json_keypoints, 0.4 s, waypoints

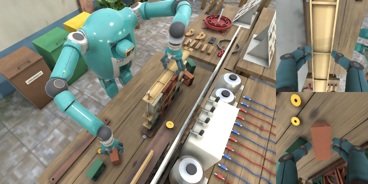R 519 -427 99, 9 -1 -100, 47 88 3, 56, tips 0 -37 146, 12 36 147, -12 36 147. L 491 51 420, 3 0 -100, -98 -21 -3, 48, tips 0 32 145, 12 -33 146, -12 -33 147. Base. Camera 839 -498 1049, -46 40 -80, 68 73 -3
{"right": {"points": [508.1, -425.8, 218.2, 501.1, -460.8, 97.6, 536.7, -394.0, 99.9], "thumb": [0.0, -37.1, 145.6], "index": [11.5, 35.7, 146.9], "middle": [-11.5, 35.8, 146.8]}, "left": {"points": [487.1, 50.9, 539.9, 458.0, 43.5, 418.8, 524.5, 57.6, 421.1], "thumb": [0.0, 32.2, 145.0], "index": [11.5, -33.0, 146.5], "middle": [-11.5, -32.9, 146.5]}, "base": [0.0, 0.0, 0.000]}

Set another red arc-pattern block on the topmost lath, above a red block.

{"right": {"points": [508.2, -425.9, 218.6, 501.2, -461.0, 97.9, 536.8, -394.1, 100.2], "thumb": [0.0, -36.9, 145.7], "index": [11.5, 36.1, 146.9], "middle": [-11.5, 35.9, 147.0]}, "left": {"points": [487.4, 51.3, 484.5, 465.5, 45.2, 363.7, 517.6, 56.2, 365.5], "thumb": [0.0, 8.6, 138.1], "index": [11.5, -14.2, 142.4], "middle": [-11.5, -14.1, 142.5]}, "base": [0.1, -0.2, 0.000]}
